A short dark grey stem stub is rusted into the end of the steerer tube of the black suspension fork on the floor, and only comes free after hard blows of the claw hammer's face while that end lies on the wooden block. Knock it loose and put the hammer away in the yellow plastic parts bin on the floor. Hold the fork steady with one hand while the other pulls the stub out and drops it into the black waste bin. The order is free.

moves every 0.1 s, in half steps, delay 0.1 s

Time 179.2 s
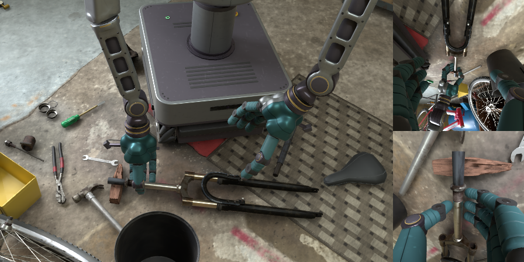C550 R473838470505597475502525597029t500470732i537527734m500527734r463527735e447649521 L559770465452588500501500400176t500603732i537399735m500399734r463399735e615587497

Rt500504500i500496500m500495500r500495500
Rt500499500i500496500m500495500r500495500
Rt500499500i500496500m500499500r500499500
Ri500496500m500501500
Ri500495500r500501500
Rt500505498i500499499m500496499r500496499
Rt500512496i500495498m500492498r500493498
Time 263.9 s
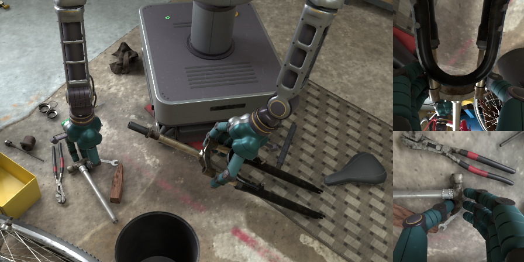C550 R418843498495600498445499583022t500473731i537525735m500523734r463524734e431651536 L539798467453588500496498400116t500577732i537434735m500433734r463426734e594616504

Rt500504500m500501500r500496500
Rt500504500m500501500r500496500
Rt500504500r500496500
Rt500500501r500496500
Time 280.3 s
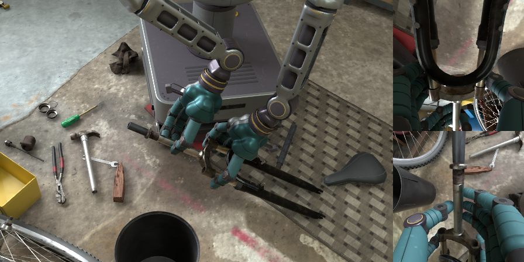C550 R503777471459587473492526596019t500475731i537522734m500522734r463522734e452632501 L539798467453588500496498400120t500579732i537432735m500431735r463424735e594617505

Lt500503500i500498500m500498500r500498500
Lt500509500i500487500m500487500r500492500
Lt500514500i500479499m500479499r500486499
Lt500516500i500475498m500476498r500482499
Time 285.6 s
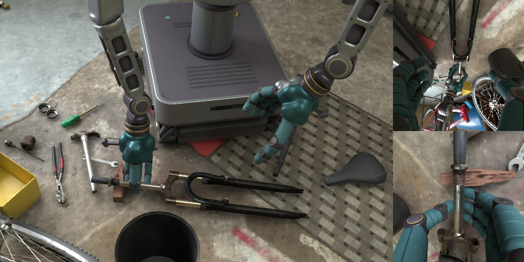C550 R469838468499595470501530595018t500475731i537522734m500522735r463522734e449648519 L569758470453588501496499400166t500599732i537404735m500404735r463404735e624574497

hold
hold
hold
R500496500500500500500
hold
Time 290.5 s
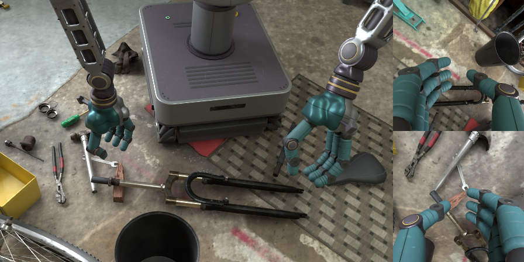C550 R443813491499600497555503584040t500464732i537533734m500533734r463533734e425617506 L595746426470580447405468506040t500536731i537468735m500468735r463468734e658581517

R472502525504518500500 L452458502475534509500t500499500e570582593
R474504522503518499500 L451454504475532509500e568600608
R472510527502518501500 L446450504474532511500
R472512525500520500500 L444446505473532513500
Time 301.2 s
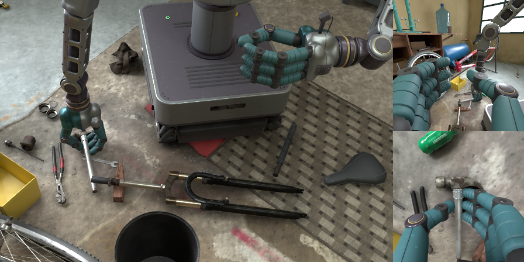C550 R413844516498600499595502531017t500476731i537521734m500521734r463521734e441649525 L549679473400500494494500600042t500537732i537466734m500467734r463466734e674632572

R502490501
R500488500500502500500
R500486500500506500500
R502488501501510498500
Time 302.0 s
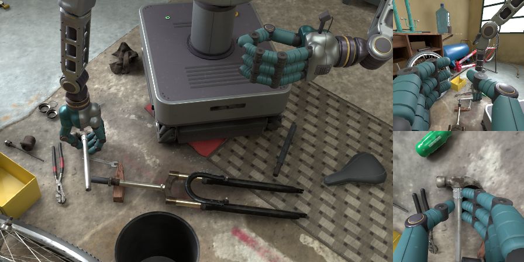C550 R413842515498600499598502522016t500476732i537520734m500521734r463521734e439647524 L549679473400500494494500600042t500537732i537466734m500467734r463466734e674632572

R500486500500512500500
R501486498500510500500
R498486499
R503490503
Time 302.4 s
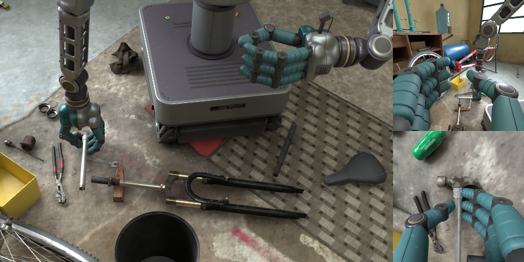C550 R413841515498600499599502513015t500477731i537520734m500520734r463520734e438645523 L549679473400500494494500600042t500537732i537466734m500467734r463466734e674632572

hold
Rt500518493i500491497m500490497
hold
R500492500500502500500
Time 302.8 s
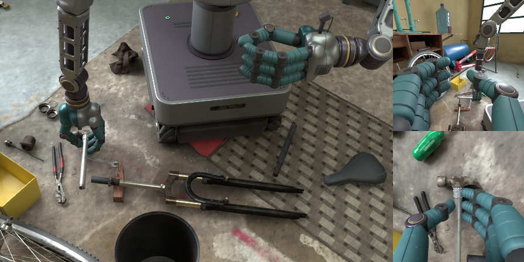C550 R413841516498600500599502513015t500477731i537519734m500520734r463520734e438645523 L549679473400500494494500600042t500537732i537466734m500467734r463466734e674632572

hold
R500494500
hold
hold
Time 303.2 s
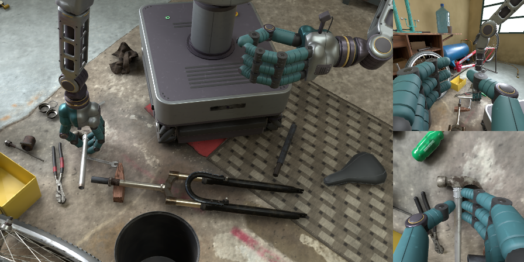C550 R413840516498600500599502513015t500477731i537519734m500520735r463520734e438645522 L549679473400500494494500600042t500537732i537466734m500467734r463466734e674632572

R503496508496500500500
R506492507492500499500
R518496518493500495500e403496588
R524496514492500493500e414506603
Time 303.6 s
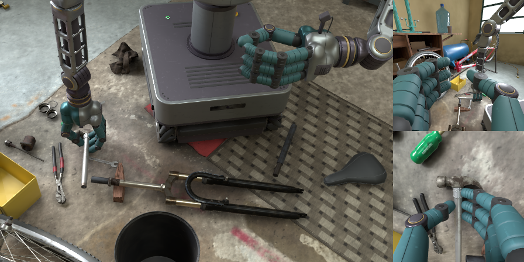C550 R414841517497600498599503513015t500477731i537518734m500520735r463521734e430644527 L549679473400500494494500600042t500537732i537466734m500467734r463466734e674632572

R519492508490500494500e420512621
R481482484483500499500e421512634
R469476481481502499500e440508620
R475480492479500498500t500505498m500495499r500496500e457508606
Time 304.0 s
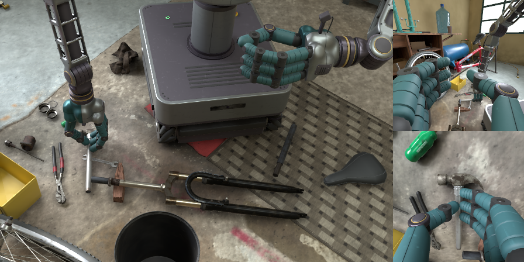C550 R416839517498600494599503514000t500490727i537515733m500514733r463513731e415644548 L549679473400500494494500600042t500537732i537466734m500467734r463466734e674632572

R494490498480496496500m500495499r500498501e475512587
R500494496484494498500t500499501i500499500m500497499r500500501
R500496496490496498500t500496502i500501501m500499500r500502501
R498496499494498500500t500493503i500503502m500501501r500504502
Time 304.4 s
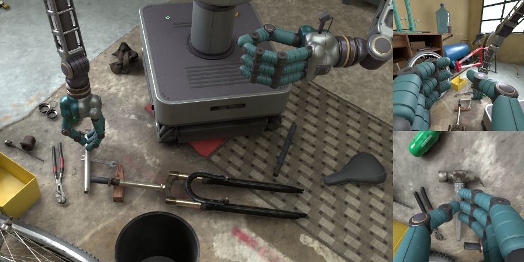C550 R414837516500599485599502516000t500489727i537513732m500514733r463511732e409645562 L548679473400500494494500600042t500537732i537466734m500467734r463466734e674632572

Rt500493503r500504502
Rt500495502
hold
R500496500500500500500r500501500
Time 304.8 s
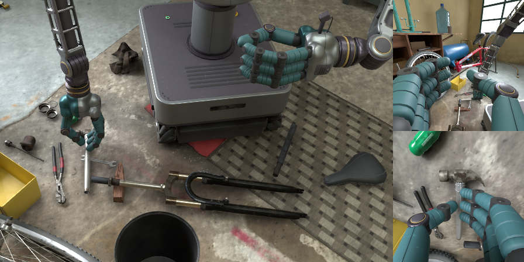C550 R414837517501599483599502516004t500483730i537516734m500515734r463514734e408645565 L548679473400500494494500600042t500537732i537466734m500467734r463466734e674632572

hold
hold
Rt500501500i500499500m500499500r500499500
hold
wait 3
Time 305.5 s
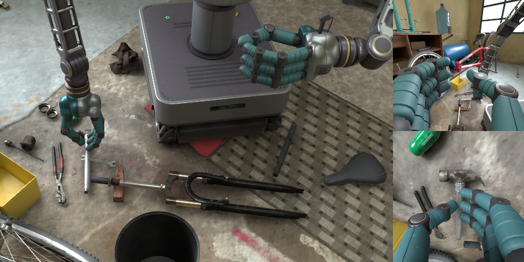C550 R414837517501599483599502516002t500483730i537516734m500514734r463514734e408645565 L549679473400500494494500600042t500537732i537466734m500467734r463466734e674632572

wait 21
R500488500t500498500i500501500m500501500r500502500
R501480498t500493501i500505500m500507500r500507500
R501466492t500487502i500511501m500512501r500512501
R503458482t500487502i500512501m500513501r500513501
R507462462503500503500
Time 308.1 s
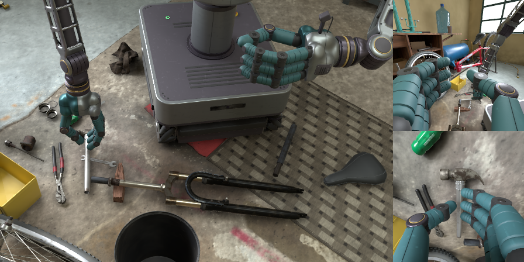C550 R414834516500599483599502516013t500478731i537520734m500520734r463520734e405643567 L549679473400500494494500600042t500537732i537466734m500467734r463466734e674632572

R513476443507500505500t500495500i500504500
R519490428509502504500
R517496427508502506500
R514498434508502506500
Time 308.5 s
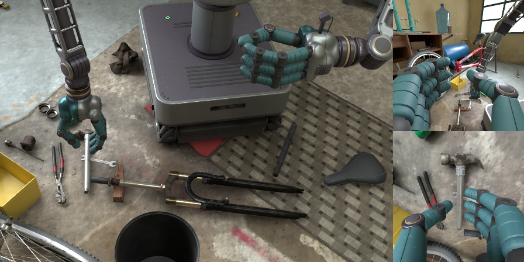C550 R416829506498599487599504516031t500469732i537528735m500528735r463529735e405640558 L549679473400500493493500600042t500537732i537466734m500467734r463466734e674632572

R512498449508496506500
R508498471506472507500
R504498491504444506500
R500496500503416508500
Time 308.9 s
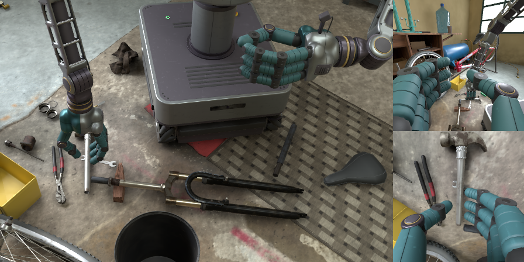C550 R419830495495600492597507522032t500469732i537529735m500528735r463529735e412639542 L549679473400500494494500600042t500537732i537466734m500467734r463466734e674632572

R499496502505398509500
R501496503507390509500
R497494501509390510500
R499494502509390510500
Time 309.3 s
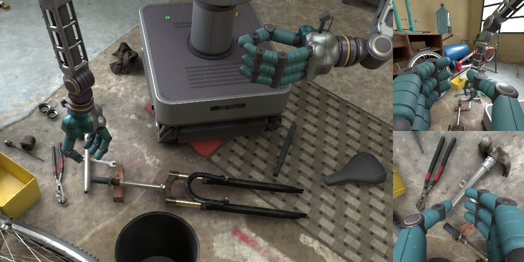C550 R419830495495599491562510578032t500469732i537529735m500528735r463529735e417636531 L549679473400500493493500600042t500537732i537466734m500467734r463466734e674632572

R500494504507390509500
R502494505507390509500
R500494504507390509500
R504496502507390509500
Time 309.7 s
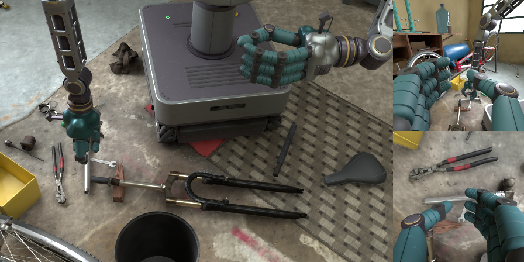C550 R418830495495599491486508599032t500469732i537529735m500528735r463529735e423633522 L548679473400500494494500600042t500537732i537466734m500467734r463466734e674632572

R501496503507390509500
R502496501507390509500
R499496502507392509500
R502496501505400509500
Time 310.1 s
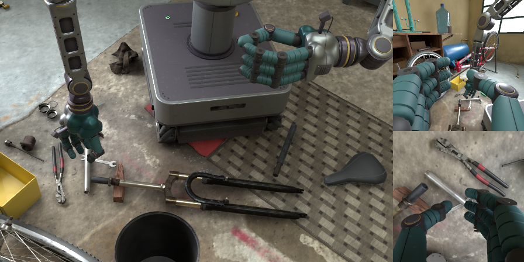C550 R418829495495599491419501558032t500469732i537529735m500528735r463529735e427633517 L549679473400500494494500600042t500537732i537466734m500467734r463466734e674632572

R499496502505410509500
R502496501504430506500
R502496501503450503500
R500496500501474503500
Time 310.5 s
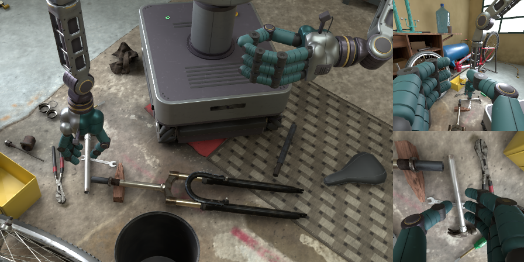C550 R419829495495599491400494496032t500469732i537529735m500528735r463529735e429632515 L549679473400500494494500600042t500537732i537466734m500467734r463466734e674632572

hold
hold
hold
R505516489499502502500
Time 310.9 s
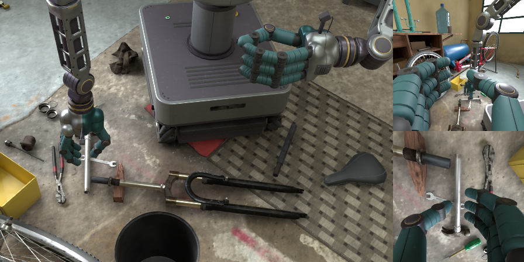C550 R419829495494599491401493484032t500469732i537529735m500528735r463529735e430632515 L549679473400500494494500600042t500537732i537466734m500467734r463466734e674632572

R507534477498502504500
R509546478498502506500
R502544484
R501538492
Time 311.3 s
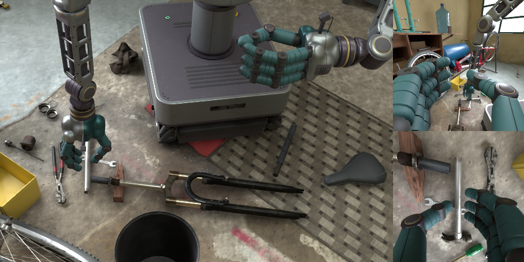C550 R419836492493599491401492485032t500469732i537529735m500528735r463529735e437640517 L549679473400500494494500600042t500537732i537466734m500467734r463466734e674632572

R500528496
R501514498
hold
hold
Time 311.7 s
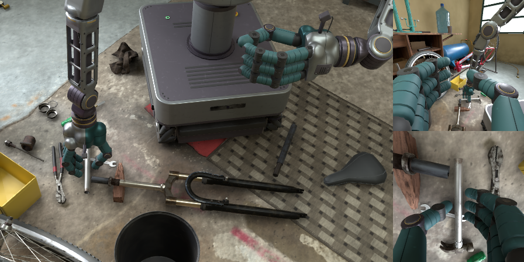C550 R420842490493599491401491485032t500469732i537529735m500528735r463529735e444649523 L549679473400500493493500600042t500537732i537466734m500467734r463466734e674632572

hold
hold
R500498500
R500500500
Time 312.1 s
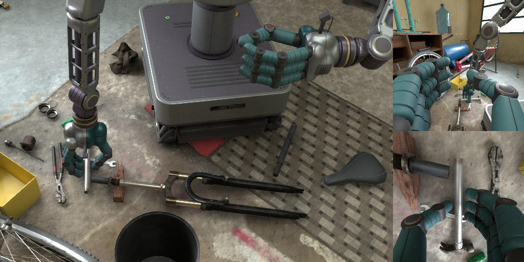C550 R420842490492599490402491485032t500469732i537529735m500528735r463529735e444649523 L549679473400500493493500600042t500537732i537466734m500467734r463466734e674632572

R499502502
hold
R500496500
hold
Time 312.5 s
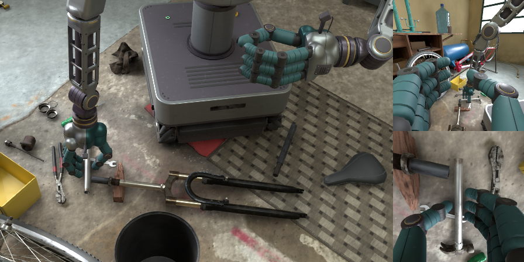C550 R420843490492599490401491486031t500469732i537529735m500528735r463529735e444649524 L549679473400500494494500600042t500537732i537466734m500467734r463466734e674632572

hold
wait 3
R499496502
Rt500502501i500497500m500496500r500497500
Rt500504501i500495500m500494500r500495500
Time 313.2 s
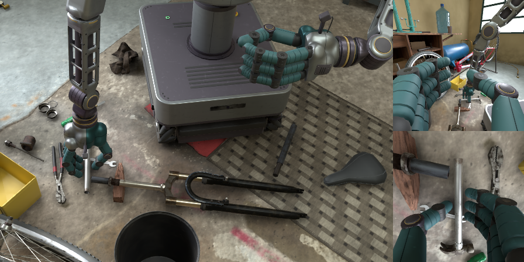C550 R419843490492599490401491486032t500469732i537529735m500528735r463529735e444649523 L549679473400500494494500600042t500537732i537466734m500467734r463466734e674632572

Rt500505500i500495500r500495500
Rt500506500i500495500m500494500r500495500
R497498501t500506500i500495500m500494500r500495500
Rt500506500i500495500m500494500r500495500
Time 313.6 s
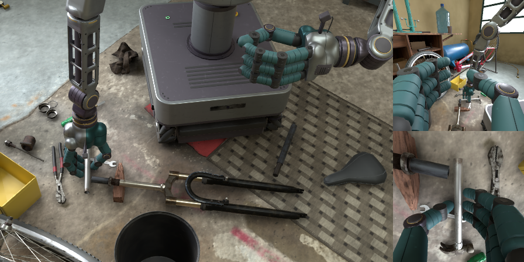C550 R419843490492599490401491486020t500473732i537523735m500522735r463523735e444649524 L549679473400500494494500600042t500537732i537466734m500467734r463466734e674632572

Rt500501500i500494500m500500499r500495500
Ri500499500r500500499
Rt500509496i500496498m500494497r500496498
Rt500517494i500493497m500490497r500493497
Rt500522491i500490496m500487496r500489496
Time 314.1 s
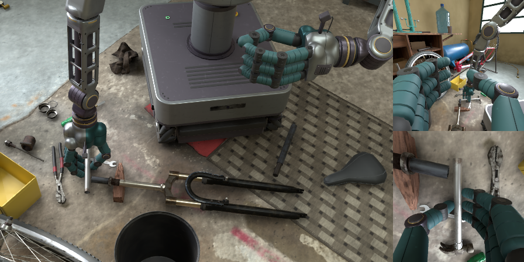C550 R419843490492599490401491486017t500475732i537520735m500520734r463521735e444649524 L549679473400500494494500600042t500537732i537466734m500467734r463466734e674632572

hold
Rt500520492i500490496
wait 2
R500496500497500501500
R500494500
R499490502496500498500
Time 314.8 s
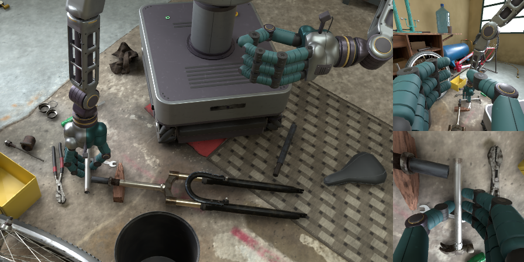C550 R419843490491599489402490486015t500476732i537519735m500520734r463521734e444649524 L549679473400500494494500600042t500537732i537466734m500467734r463466734e674632572

R499488502496500498500
R498484504494500500500
R502480505492500499500
R500476506490500498500
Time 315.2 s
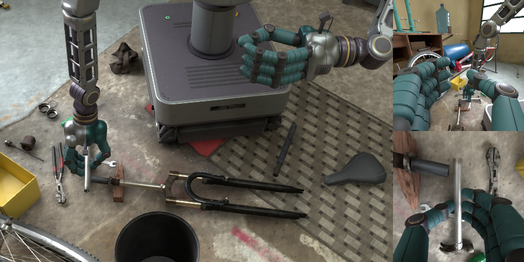C550 R419841491491599486402489486015t500476732i537519734m500520734r463521734e440647523 L549679473400500494494500600042t500537732i537466734m500467734r463466734e674632572

R500472504489500495500
R501470503489500495500
R500468500487500495500
R503468499486500497500
